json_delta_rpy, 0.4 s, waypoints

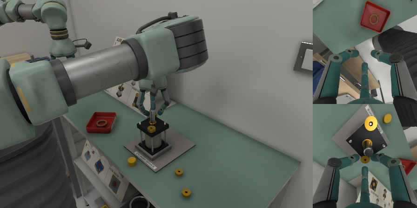R 542 -72 147, 0 0 -100, -33 94 0, 33, tips 0 -24 147, 21 12 146, -21 12 147. L 410 259 219, -1 0 -100, 0 -100 0, 34, tips 0 25 146, 21 -13 147, -22 -13 147. Base. Camera 81 -571 566, 60 63 -50, 71 -70 -3

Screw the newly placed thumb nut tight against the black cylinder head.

{"right": {"position": {"x": -0.2, "y": 0.3, "z": -13.6}, "rotation": {"roll": 0.1, "pitch": 0.2, "yaw": 27.8}, "thumb": {"thumb_x": 0.0, "thumb_y": 0.1, "thumb_z": 0.0}, "index": {"index_x": 0.1, "index_y": 0.0, "index_z": 0.3}, "middle": {"middle_x": 0.4, "middle_y": -0.1, "middle_z": 0.0}}, "left": {"position": {"x": 0.0, "y": 0.0, "z": -0.1}, "rotation": {"roll": 0.1, "pitch": 0.0, "yaw": 0.0}, "grip": 0.25, "thumb": {"thumb_x": 0.0, "thumb_y": -0.2, "thumb_z": 0.8}, "index": {"index_x": 0.3, "index_y": -0.1, "index_z": 0.1}, "middle": {"middle_x": 0.1, "middle_y": 0.0, "middle_z": 0.0}}, "base": {"forward": -0.1, "left": 0.7, "turn_left": 0.0}}
